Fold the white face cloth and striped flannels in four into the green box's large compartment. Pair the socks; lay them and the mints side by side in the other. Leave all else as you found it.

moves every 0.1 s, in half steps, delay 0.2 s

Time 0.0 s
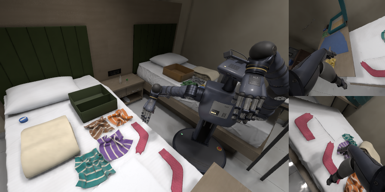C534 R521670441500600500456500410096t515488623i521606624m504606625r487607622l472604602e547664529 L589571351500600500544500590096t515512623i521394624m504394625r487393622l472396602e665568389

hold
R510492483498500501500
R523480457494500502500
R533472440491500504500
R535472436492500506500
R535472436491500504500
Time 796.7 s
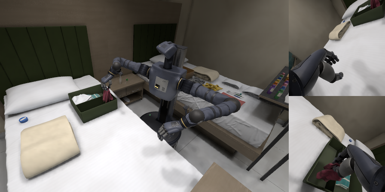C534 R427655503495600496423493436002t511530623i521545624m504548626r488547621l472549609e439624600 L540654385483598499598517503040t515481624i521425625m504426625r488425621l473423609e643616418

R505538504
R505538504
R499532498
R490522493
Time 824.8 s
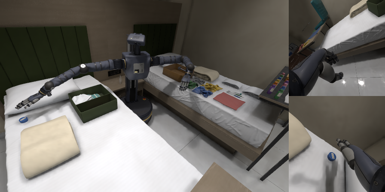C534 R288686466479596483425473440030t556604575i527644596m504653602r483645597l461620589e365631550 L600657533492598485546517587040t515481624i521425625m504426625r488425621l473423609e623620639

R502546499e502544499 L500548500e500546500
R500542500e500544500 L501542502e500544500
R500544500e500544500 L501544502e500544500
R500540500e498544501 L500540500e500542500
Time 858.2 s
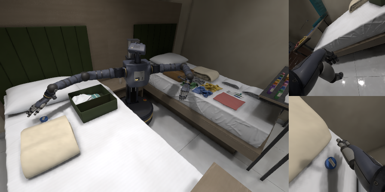C534 R308692460495600496426494433024t556604575i527643597m504642611r483644598l460623585e364650550 L602679528492598484546517587040t515481624i521425625m504426625r488425621l473423609e625640634

hold
R500500500
Rt510493504i499496506m500498502
Rt522468520i497487514m500490507r501495506l501499502
Rt514438538i495471523m500477511r502487512l504494508
Rt480414545i495470521m500473511r504470520l508488513
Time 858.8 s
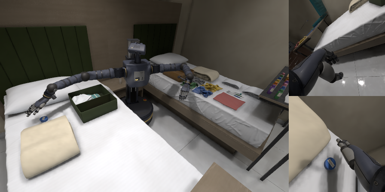C534 R307692460495600496426493433025t558602575i527643598m504642612r483644598l460623585e364650550 L602679528492598484546517587040t515481624i521425625m504426625r488425621l473423609e625640634

Rt442413531i497480512m500476507r504475516l509486513
Rt450440516i499488506m500486503r502484509l507491508
Rt470468499r501488505l504494504
Rt487488497l502496503
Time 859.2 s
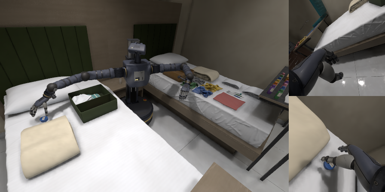C534 R307691460495600495426493433066t563535619i522614621m504617624r486623615l466615595e364650550 L602679528492598484546518587040t515481624i521425625m504426625r488425621l473423609e625640634

Rt492494498
hold
R499500498t498504501i500492501m500495500r500496500l501497502
R498508497t500511501i500491501m500488500r500488500l501491505
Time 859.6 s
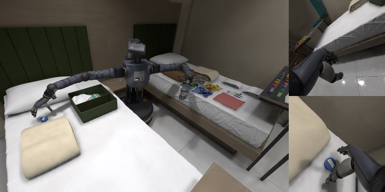C534 R307692460495600496426493433096t517488623i521606624m504607625r487607622l472604602e364650550 L602679528492598485546517587040t515481624i521425625m504426625r488425621l473423609e625640634

R495516493t500511501i500492501m500488500
R493520493t500505500i500494500m500495500r500496500l500497501
R494520492502500499500i500498500r500497500l500498501
R494518492t500509501i500494501m500498500
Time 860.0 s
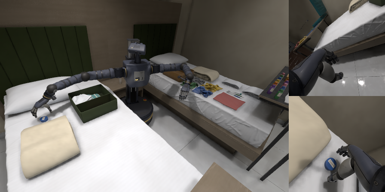C534 R307693459495600496426493433084t515498625i521597625m504597625r487597622l473597606e365650548 L602679528492598484546517587040t515481624i521425625m504426625r488425621l473423609e625640634

R494518492t500502500i500499500r500498500
R497516495t500508501i500495501m500498500
R497514500500500497500t500497500i500502500
R497512500
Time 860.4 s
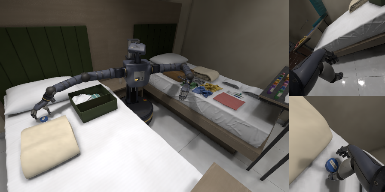C534 R305698457496600497426494433075t515503625i521592626m504594625r487594622l472595607e367650544 L602679528492598484546517587040t515481624i521425625m504426625r488425621l473423609e625640634

R499512498t500496499
R499514498
R499514498
R500512500
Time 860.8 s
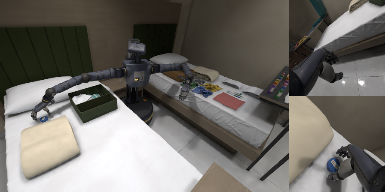C534 R305701457497600497426495432078t515501625i521593626m504594625r487594622l472595607e368650542 L602679528492598484546517587040t515481624i521425625m504426625r488425621l473423609e625640634

R500510500
R498510501
R500510500
R502508499
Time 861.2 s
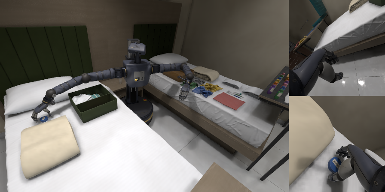C534 R305704457497600497426495433078t515500624i521593626m504594625r487594622l472595607e369650541 L602679528492598484546517587040t515481624i521425625m504426625r488425621l473423609e625640634

R500508500
R500506500
hold
hold
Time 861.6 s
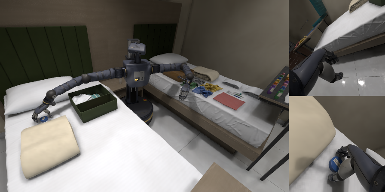C534 R305706457497600497426495433078t515500624i521593626m504594625r487594622l472595607e369651541 L602679528492598484546517587040t515481624i521425625m504426625r488425621l473423609e625640634

hold
Rt500506500i500497500m500495500r500496500l500496502
hold
Rt500506500m500495500r500496500
Rt500505500i500497500m500495500r500496500l500494501
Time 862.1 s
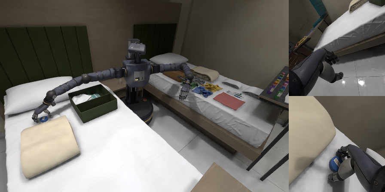C534 R305706456497600497426495433074t515503624i521592626m504591625r487592622l472593608e369651541 L602679528492598485546517587040t515481624i521425625m504426625r488425621l473423609e625640634

Rt500505500m500495500r500496500l500494501
Rt500505500i500497500m500495500r500496500l500494500
Rt500505500i500497500m500495500r500496500l500496500
Rt500504500m500495500r500496500l500496500
